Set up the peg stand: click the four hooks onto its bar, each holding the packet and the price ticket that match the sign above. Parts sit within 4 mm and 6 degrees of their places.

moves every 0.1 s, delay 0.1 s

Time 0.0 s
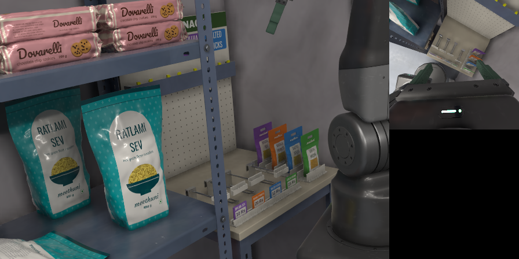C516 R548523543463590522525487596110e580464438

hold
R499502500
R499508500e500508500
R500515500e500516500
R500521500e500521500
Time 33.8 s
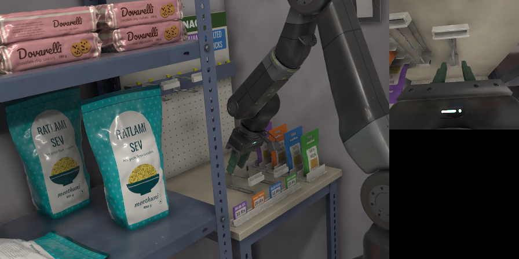C516 R519623565466588534429500429037e564502488

hold
hold
R497509503
R494519506499501500500
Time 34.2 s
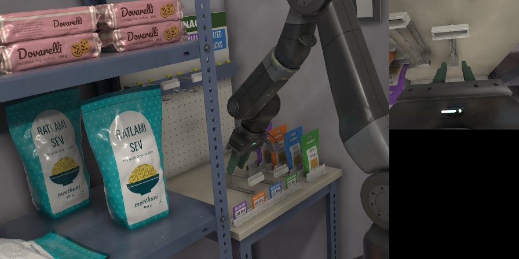C516 R518624565465587534429500429037e563502489

R493521507
R494516506
R497508503
hold
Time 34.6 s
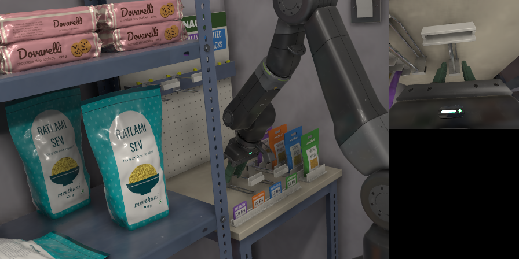C516 R516631568466588534429499430037e558506495

hold
R501499500500500500464
R501500500
hold
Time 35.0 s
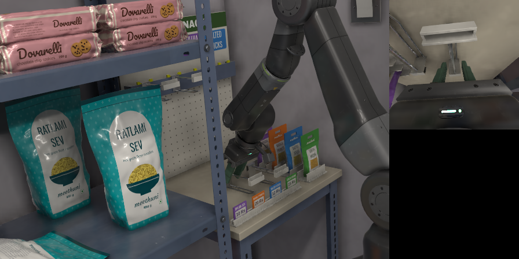C516 R516631568466588534429499430030e558506495

hold
hold
hold
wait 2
R501484500500500500508
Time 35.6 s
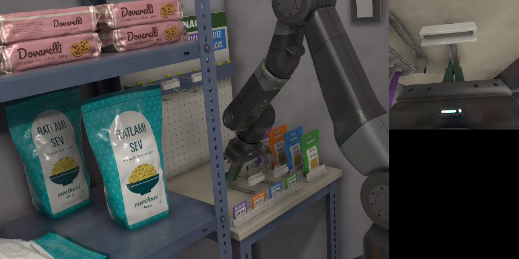C516 R516631568466588534429499430004e558506495

R501469504
R502459513
R503458523
R504457530500500500508
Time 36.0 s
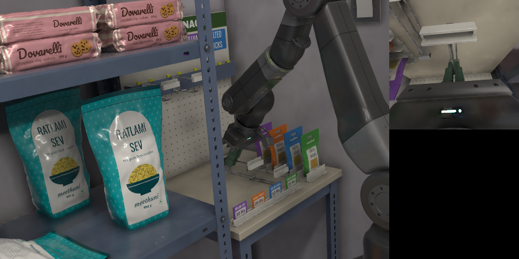C516 R516616573466588534429499430004e564502490

R505457533
R504458534
R503458533501500500500
R501457531
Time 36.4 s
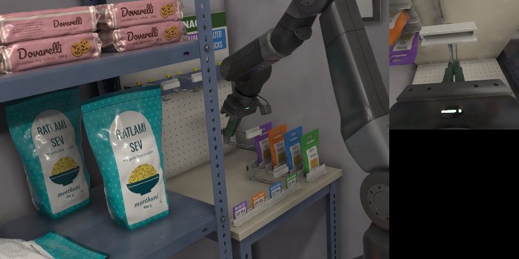C516 R518598588466588534429499430004e567502492

R498455529
R495454528
R493453526
R490453523
